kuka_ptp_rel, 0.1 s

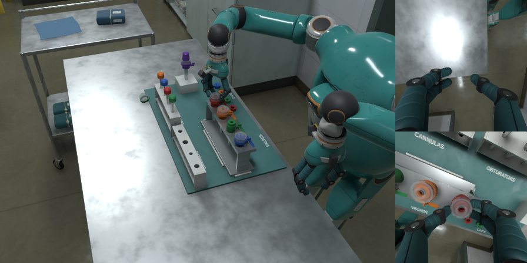R joints 83 66 -51 109 -86 101 -55, 449 -216 157, 1 1 -100, 44 -90 0, 32, tips 0 -26 145, 12 24 146, -12 22 146. L joints 95 92 -58 111 -70 102 -145, 400 337 251, 1 0 -100, -98 17 -1, 34, tips 0 26 145, 12 -25 147, -12 -25 146. Torso joints 465. Base. Camera 857 822 945, -23 -72 -65, -95 31 0

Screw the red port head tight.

R: PTP_REL {A1 -0.02, A2 0.18, A3 -0.03, A4 0.21, A5 0.06, A6 -0.25, A7 11.91}
R: GRIP(17.2)
L: PTP_REL {A1 0.03, A2 0.01, A3 0.02, A4 0.06, A5 0.02, A6 0.01, A7 0.06}
L: GRIP(34.1)
